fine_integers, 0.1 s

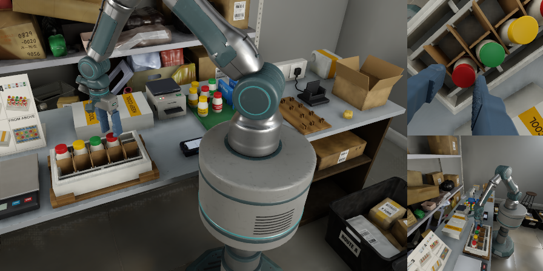R 341 442 148, 2 2 -100, 71 71 3, 45. Base. Camera -651 340 790, 79 -21 -58, -25 -97 1
34110,44228,14803,11990,28881,370,4539,0,0,0

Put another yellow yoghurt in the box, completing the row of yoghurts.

34866,43041,19176,12052,28854,362,4539,8,3,-1
